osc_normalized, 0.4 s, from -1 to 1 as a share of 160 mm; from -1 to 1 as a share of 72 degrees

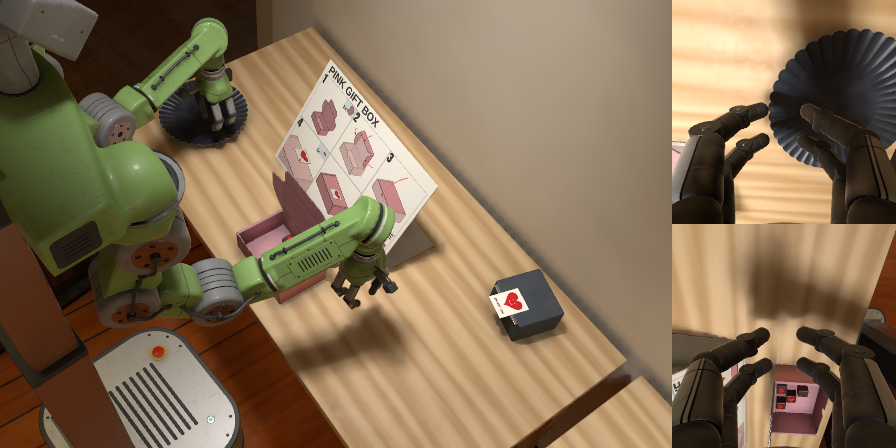R 437 -326 146, 0 0 -100, -100 0 0, 26, tips 18 -21 147, 18 21 147, -18 21 147, -18 -21 147. L 508 280 88, -2 0 -100, 7 100 -1, 31, tips 18 24 146, 18 -24 146, -18 -23 147, -18 23 147. Base. Camera -162 -839 1547, 40 39 -83, 76 -65 5

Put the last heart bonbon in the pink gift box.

[0.001, 0.004, 0.001, 0.000, 0.000, 0.000, 0.59, 0.000, 0.000, 0.000, 0.000, 0.000, 0.000, 0.000, 0.000, 0.000, 0.000, 0.000, 0.000, 0.176, 0.546, -0.024, -0.001, -0.008, 0.013, 0.50, 0.000, 0.000, 0.000, 0.000, 0.000, 0.000, 0.000, 0.000, 0.000, 0.000, 0.000, 0.000, 0.000, 0.000, 0.000]
